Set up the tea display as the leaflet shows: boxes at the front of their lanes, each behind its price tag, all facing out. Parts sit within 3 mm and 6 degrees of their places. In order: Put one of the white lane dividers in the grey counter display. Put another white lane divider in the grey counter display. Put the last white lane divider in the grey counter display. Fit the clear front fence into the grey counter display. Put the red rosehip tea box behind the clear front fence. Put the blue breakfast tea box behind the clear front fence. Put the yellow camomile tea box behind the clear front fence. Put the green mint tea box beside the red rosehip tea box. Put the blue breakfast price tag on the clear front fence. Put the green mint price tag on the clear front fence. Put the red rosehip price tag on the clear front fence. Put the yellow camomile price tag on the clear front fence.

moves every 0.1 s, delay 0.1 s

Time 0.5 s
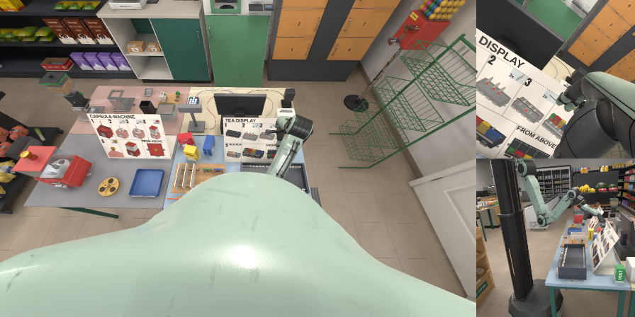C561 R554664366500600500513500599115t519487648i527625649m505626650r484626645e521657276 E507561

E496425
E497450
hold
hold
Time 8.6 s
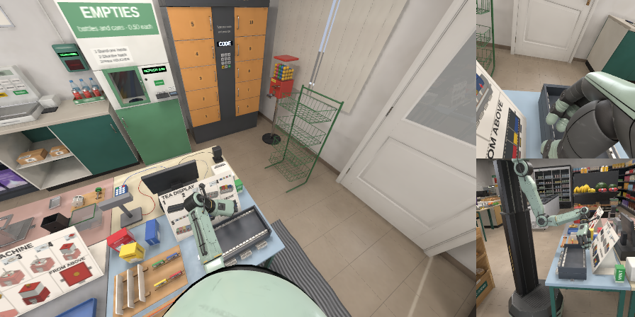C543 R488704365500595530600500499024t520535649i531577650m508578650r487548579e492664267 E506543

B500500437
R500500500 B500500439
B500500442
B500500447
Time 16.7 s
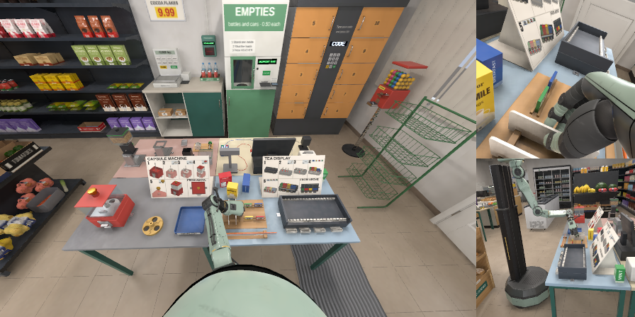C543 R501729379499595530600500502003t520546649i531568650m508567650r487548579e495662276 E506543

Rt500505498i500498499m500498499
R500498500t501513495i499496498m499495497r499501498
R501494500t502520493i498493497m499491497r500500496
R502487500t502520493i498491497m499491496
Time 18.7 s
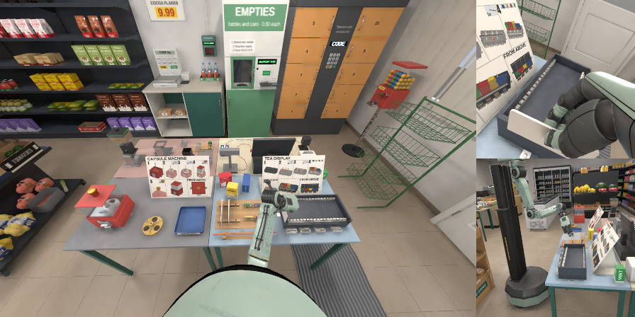C543 R572701370497596529600501506000t520548649i531566650m509566649r487552567e514664268 E506543

R560500505
R559500507500500499500
R559501509
R559503510500499499500
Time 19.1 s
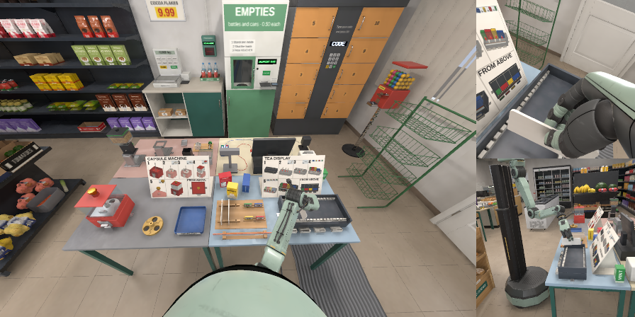C543 R598701372497596529600501507000t520548649i531566650m509566649r487552567e525660276 E506543

R558506510
R553508510
R548509509501500499500
R538512508
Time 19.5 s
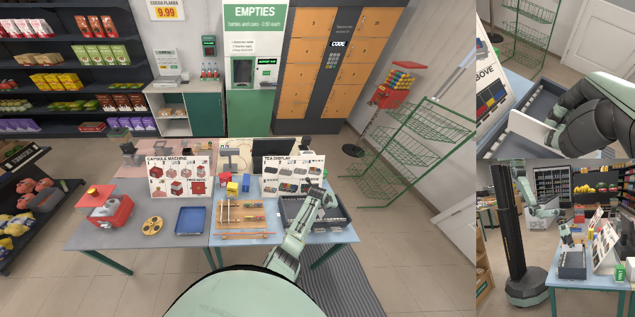C543 R623704376496596529600501509000t520548649i531566650m509566649r487552567e540651286 E506543

R527515506
R514515504
R504511502
R499506501
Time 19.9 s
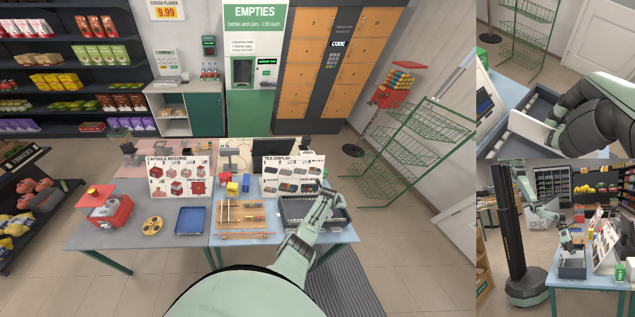C543 R636710378497596529600501509000t520548649i531566650m509566649r487552567e550643292 E506543

hold
hold
hold
R499503502499503498500
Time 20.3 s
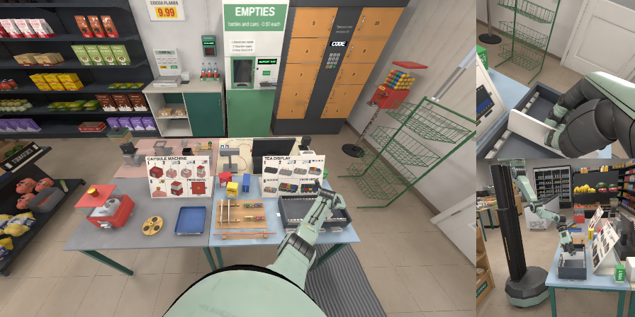C543 R636711378497596529600500509000t520548649i531566650m509566649r487552567e550643292 E506543

R498505503498506496500
R497505504
R499505503
R500506501
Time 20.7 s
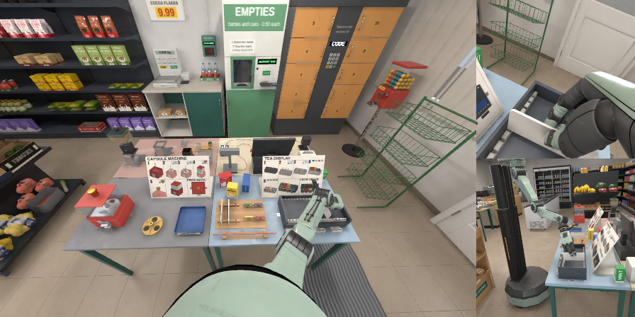C543 R635713379502596528600497503000t520548649i531566650m509566649r487552567e549642294 E506543

R500507501
R500507501
R499507500
R499506500
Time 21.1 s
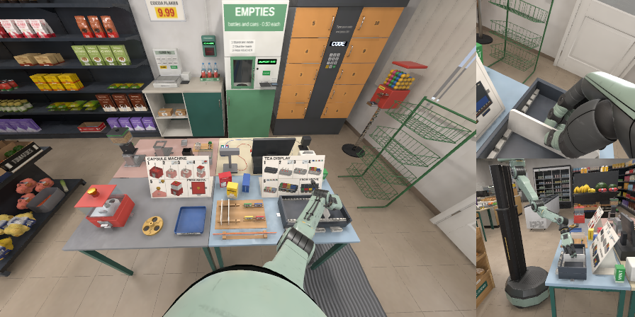C543 R635716380502596528600497503000t520548649i531566650m509566649r487552567e550640296 E506543

R500505500
hold
hold
hold
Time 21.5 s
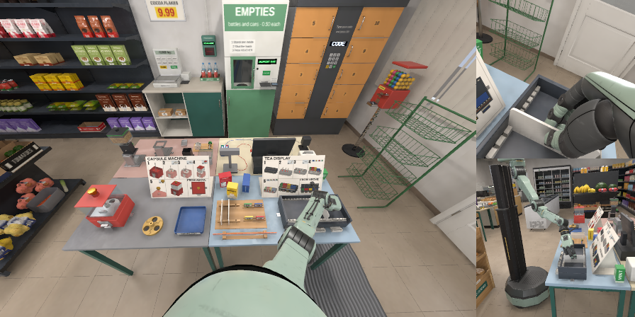C543 R635719380502596528600497503000t520548649i531566650m509565649r487552567e551640296 E506543

hold
R500499500t501509497i499496499m499495498
Rt501500500i500499500m500499500
R500499500t500499500i500501500m500501500
hold
Rt500500499i500501500m500501500
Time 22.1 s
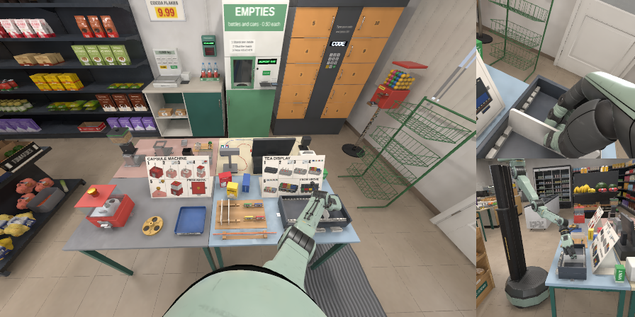C543 R635718380502596528600497503002t520546649i531566650m509566650r487552567e551640296 E506543

Ri500501500m500501500
R500499500i500501500
R500496500t500496500i500505500m500504500r500500501
R499491500t500492500i500508500m500508500r500498506
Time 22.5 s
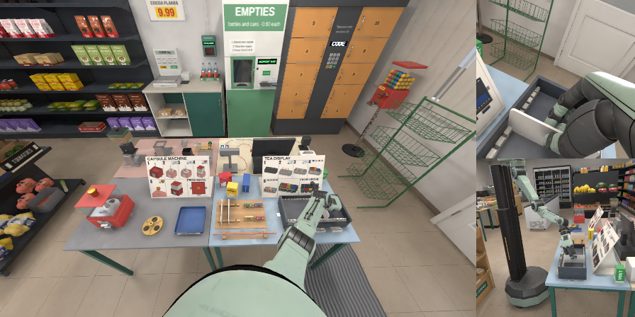C543 R635718380502596528600497503004t520545648i531568650m509568650r487552567e551640296 E506543

R497485501t500490500i500510500m500509500r500497508
R492479503i500506500m499507500r500497508
R480476508499500500500r500499506
R468475512498500500500r500500504
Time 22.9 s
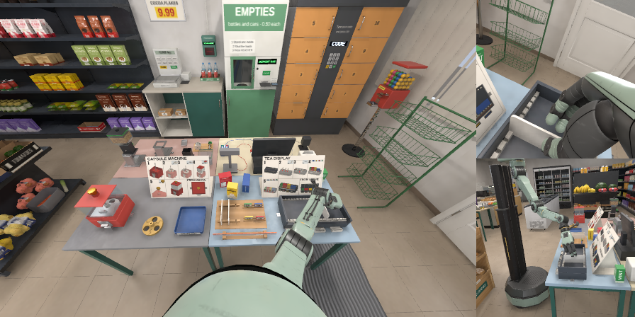C543 R634712380502596528600497503022t520536648i531578650m509577650r487549575e548642294 E506543

R457477516497500500500r500500503
R450478519496500501500
R447480519496500501500
R446483517496500501500
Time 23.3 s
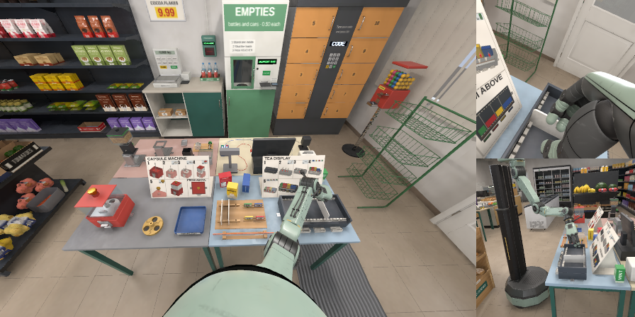C543 R617701387502597524600497503024t520535648i531578650m508578650r487548579e538647295 E506543

R444486515496500501500
R443488514496500501500
R441491511496500501500
R440494508496500501500
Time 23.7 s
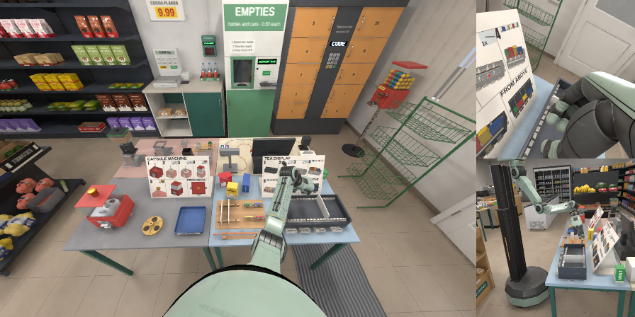C543 R592695393502598519600497503024t520535648i531578650m508578650r487548579e528648298 E506543

R440497504496500501500
R441500502496500501500
R441503499496500501500
R440506496496500501500
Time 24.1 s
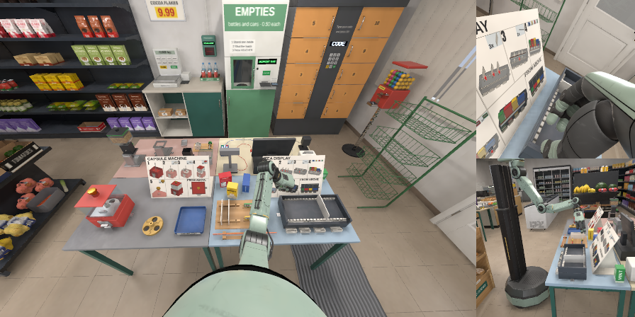C543 R566693395501599514600498503024t520535648i531578650m508578650r487548579e517650299 E506543

R441510494496500501500
R442513492496500501500
R443516490496500501500
R444519489497500501500
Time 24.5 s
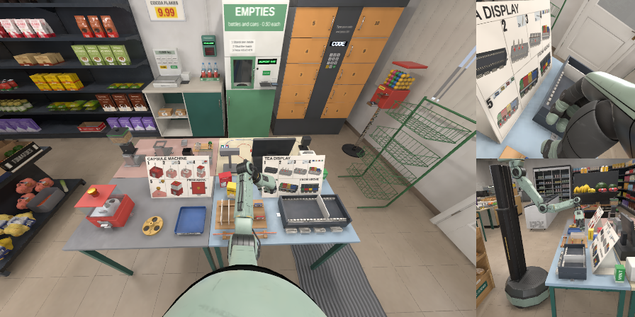C543 R541696393501600509600499502024t520535648i531578650m508578650r487548579e507652297 E506543

R445521487497500501500
R446522487497500501500
R447524486497500501500
R449526486497500501500
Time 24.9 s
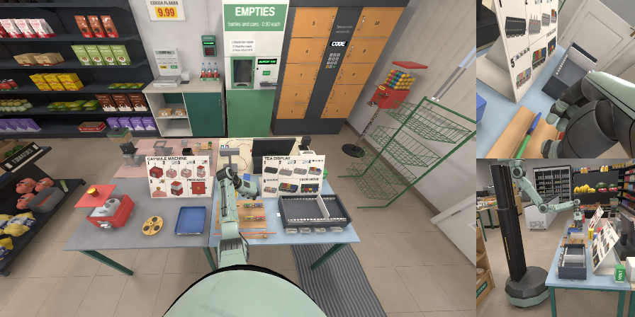C543 R517705387501600505600499502024t520535648i531578650m508578650r487548579e497654294 E506543

R452527486497500501500
R456525487497500501500
R467519490
R479512494499500501500
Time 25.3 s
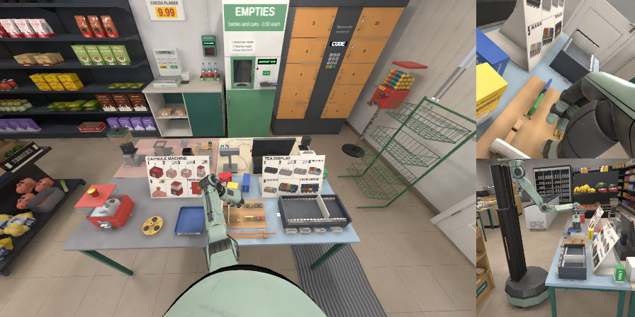C543 R495717381500600501600499502024t520535648i531578650m508578650r487548579e489653293 E506543

R490506497499500501500
R497502499
hold
hold
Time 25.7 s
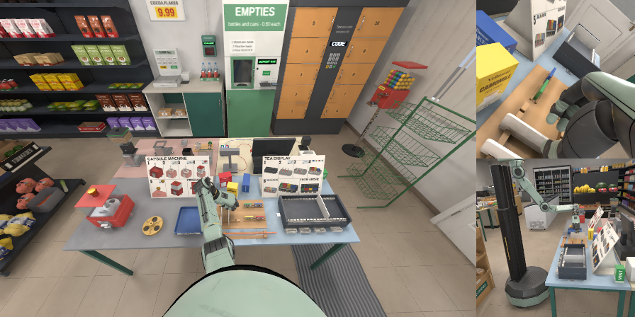C543 R489720380500600500600500502024t520535648i531578650m508578650r487548579e487652294 E506543

R500507500t499501500i500499500m500499500
R500515500t499504500i500495500m500495500
R501516500
R501514500t500504500i500495500m500495500
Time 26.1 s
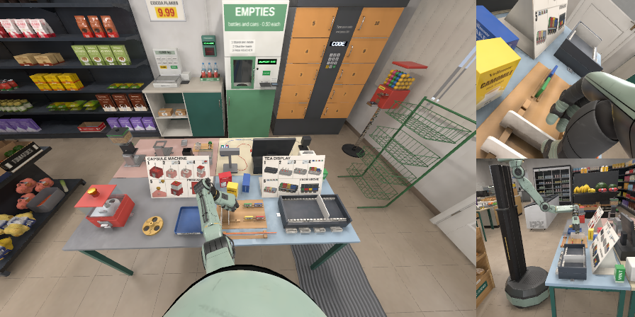C543 R489723380500600500600500502022t519536648i531577650m508577650r487548579e486652295 E506543

R500511500t500503500i500495500m500495500
R500507500t500503500i500495500m500495500
R500503501t500503500i500495500m500495500
Rt500504500i500495500m500495500
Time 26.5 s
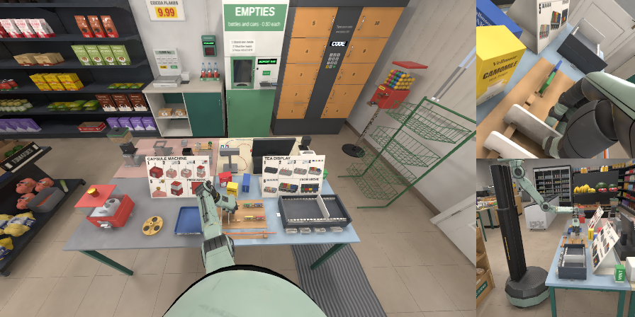C543 R490728379500600500600500502010t519540648i531570650m508570650r487548579e486651295 E506543

R500500500i500495500m500495500
Rt500504500i500495500m500495500
Rt500499500i500498500m500499500
R500497500t501507498i499497498m500498498r500500499
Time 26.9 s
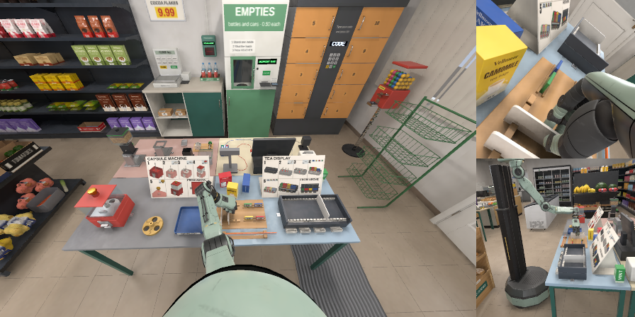C543 R490729380500600500600500502002t519543649i531565650m508564650r487548579e486651296 E506543

R500494500t501514495i498494497m499495496r500500497
R502488499t502520493i498492496m499492495r500500496
R506482498t502517494m499492496
R517477496r500500497
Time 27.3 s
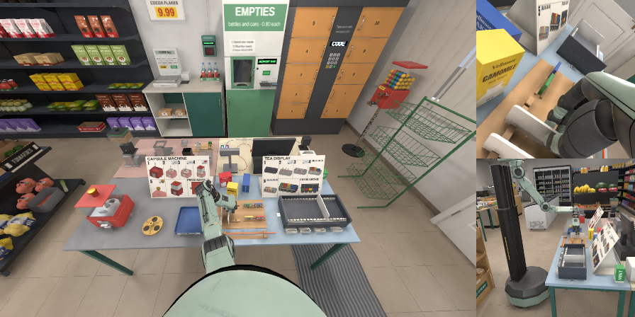C543 R490726379500600500600500502000t519546648i530564650m508564649r487548577e487652294 E506543

R529474493r500500497
R540472491500499500500r500500497
R548472489r500501497
R553475488r500501497
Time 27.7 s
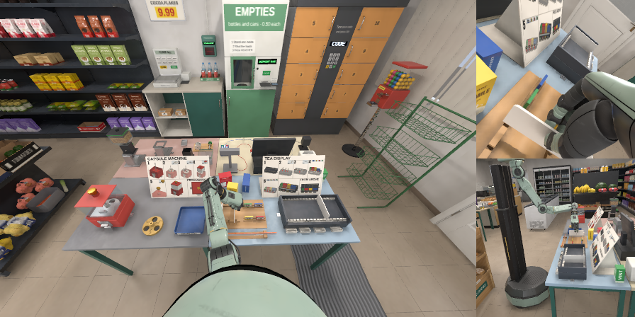C543 R501715377499600500600501503000t519546648i531564649m507564649r487548573e493657288 E506543

R556478489500499499500
R557482490r500501497
R557485492499499499500
R559489494
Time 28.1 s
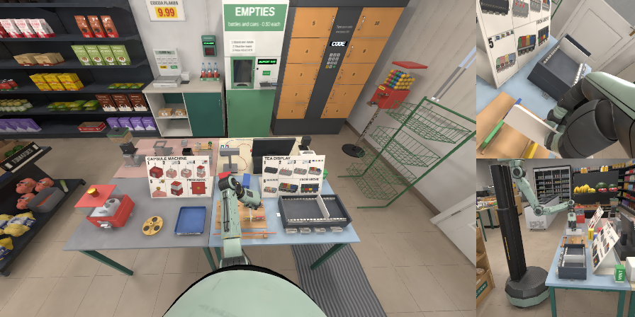C543 R525705372499600501600501504000t519546648i531564649m507564649r487550570e502661281 E506543

R560493497500499499500r499502499
R560497499
R560499501
R560501503500499499500
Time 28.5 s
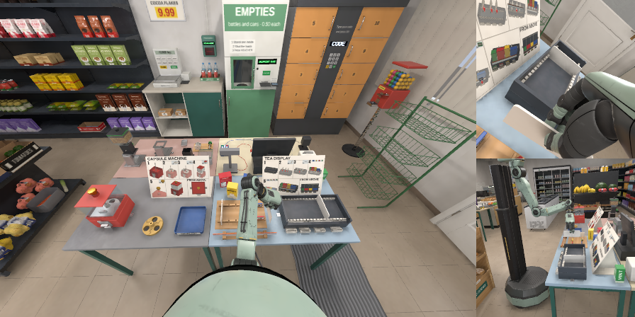C543 R551701370499600500600501506000t519546648i531564649m507564649r486552568e510661281 E506543

R560502505
R560503507
R559504509501499499500
R559504510
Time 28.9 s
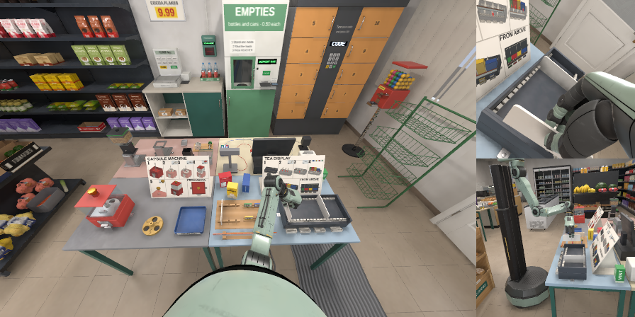C543 R578702372499600499600501507000t519546648i531564649m507564649r486552568e520657286 E506543

R559505511501499499500
R557506512
R552508511
R539512509
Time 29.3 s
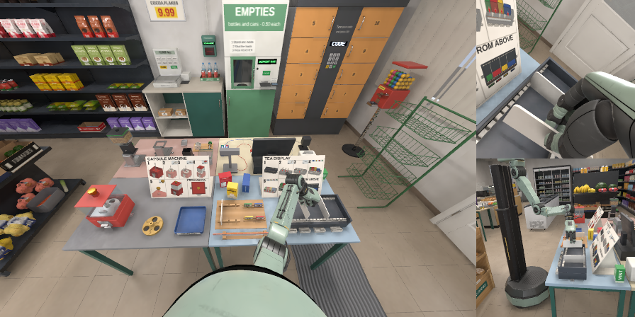C543 R603705376499600499600501508000t519546648i531564649m507564649r486552568e533650294 E506543

R525514506501499499500
R512513504
R503510502
hold
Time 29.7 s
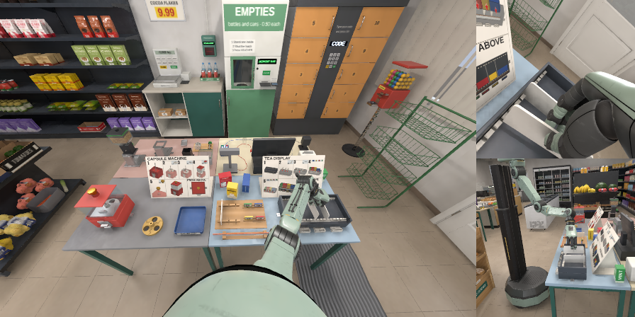C543 R616710378499600499600501509000t519546648i531564649m507564649r486552568e540643299 E506543

hold
hold
hold
R499503502501504499500
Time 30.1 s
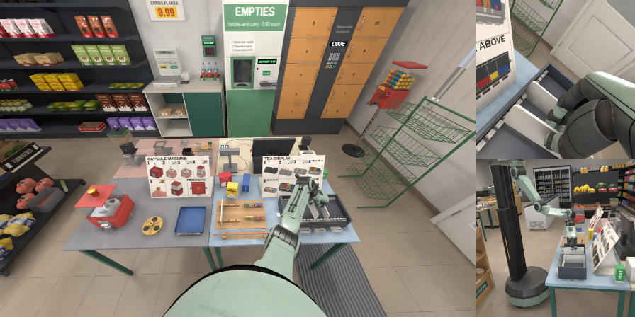C543 R616711379500600500600500509000t519546648i531564649m507564649r486552568e540643299 E506543

R499505503502507498500
R500505503501505498500
R500505502500502499500
R500506502
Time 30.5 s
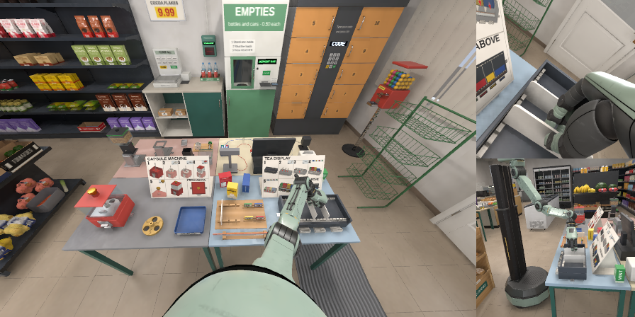C543 R616714379502600501600498502000t519546648i531564649m507564649r486552568e540642301 E506543

R500507501
R499507501t501517494m500493497
R499507500
R500506500
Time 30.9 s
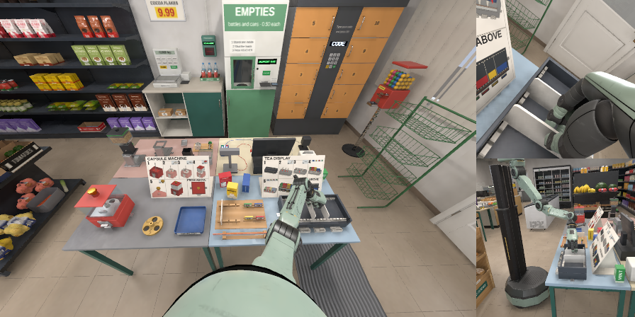C543 R616717380502600501600498502000t519546648i531564649m508564649r486552568e541640303 E506543

R500505500
hold
hold
R500501500t501512496i498493498m499494498
Rt500504499i499498499m500498499
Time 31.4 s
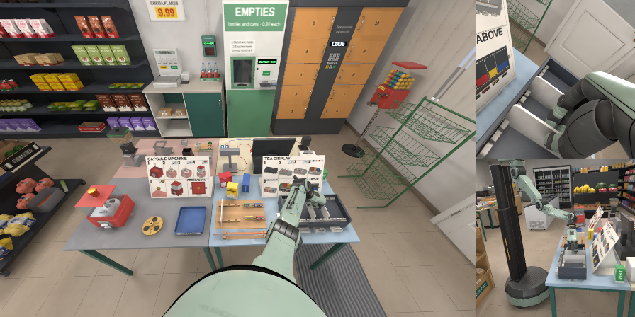C543 R616718380502600501600498502000t519546648i531564649m508564649r486552568e541639303 E506543

Rt500499500i500501500m500501500
hold
Rt500499500i500501500m500501500
Ri500501500m500501500
R500499500
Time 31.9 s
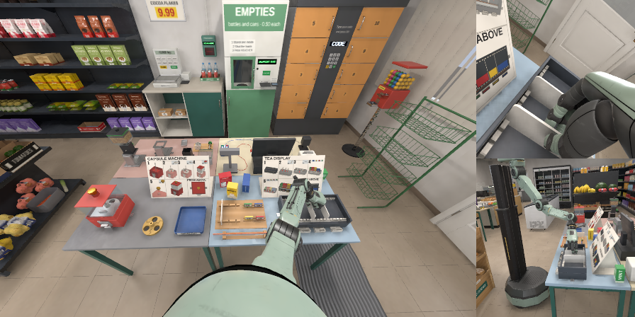C543 R616718380502600501600498502003t519544648i531566650m508566650r486552568e541640303 E506543

R500496500t500496500i500504500m500504500
R499491500t500491500i500509500m500509500r500498505
R495483500t500490500i500510500m500511500r501497508
R487478500t500494500i500508500r501497508
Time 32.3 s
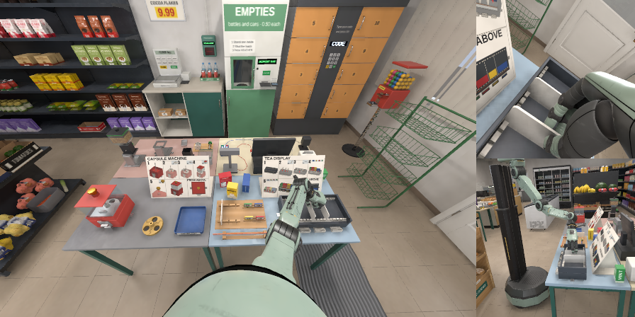C543 R616716380502600501600498502010t519540648i530570650m508570650r486551569e541640302 E506543

R471478499r500499506
R455482499r500500504
R444489500r500500503
R438495500499500501500
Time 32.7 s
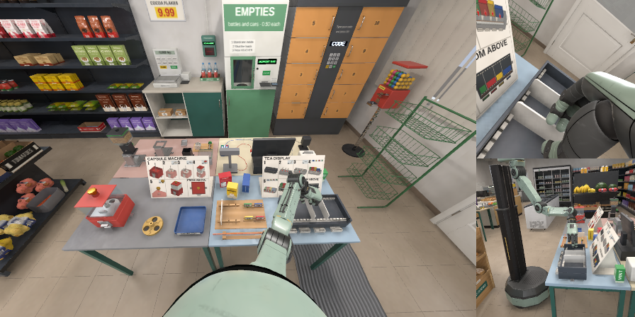C543 R604707380502600502600497502024t519534648i530577650m508578650r486549578e533647297 E506543

R436500499
R436501499
R436501500
R436501500
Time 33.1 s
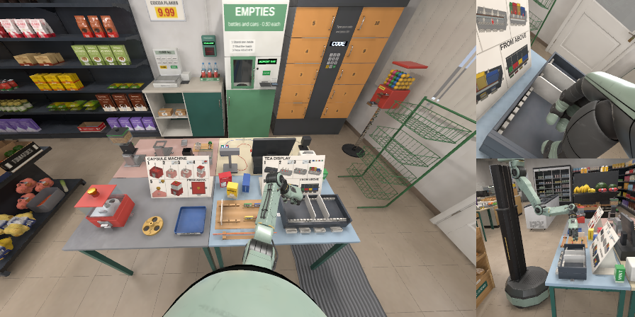C543 R577706380502600502600498502024t519534648i530578650m508578650r487549579e520654292 E506543

R435501500499500502500
R435501499
R436500500
R436500500
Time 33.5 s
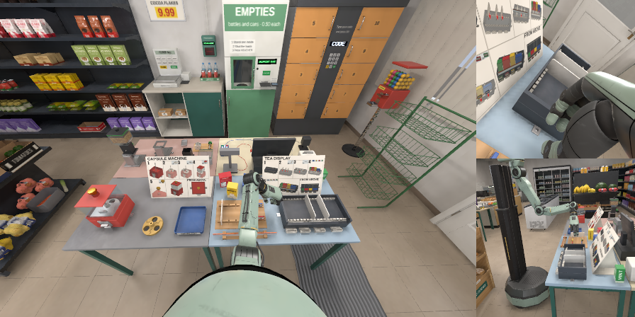C543 R549706380502600501600498502024t519534648i530578650m508578650r487549579e509657289 E506543

R435501499
R435501499
R436500499
R436501500
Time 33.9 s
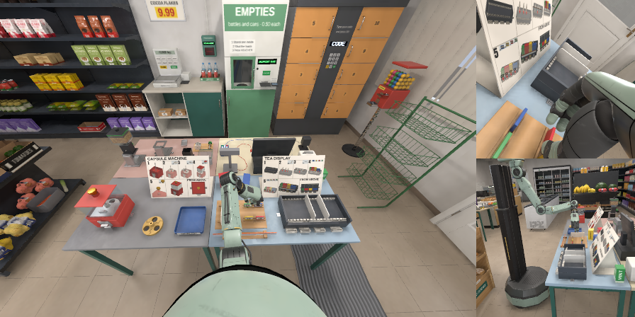C543 R521706380502600501600498502024t519534648i530578650m508578650r487549579e499657289 E506543

R437503500499500502500
R438508500
R445519500
R454530499
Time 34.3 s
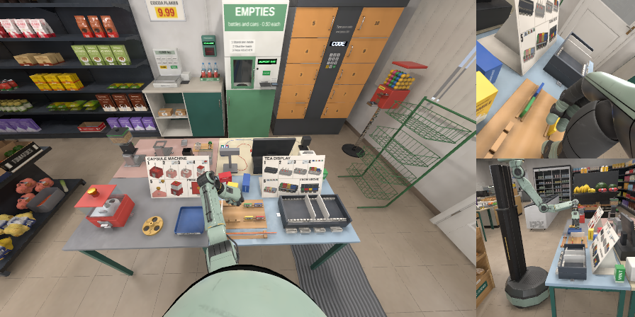C543 R494708380501600501600499502024t519534648i530578650m508578650r487549579e489654292 E506543

R469529499
R482522500
R492512500
R498504500
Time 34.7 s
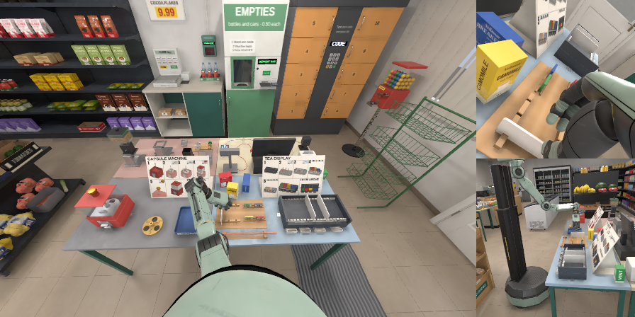C543 R479719379501600500600499502024t519534648i530578650m508578650r487549579e482650296 E506543

hold
hold
R500507500t500502500i500498500m500497500
R500515500t500504500i500496500m500495500
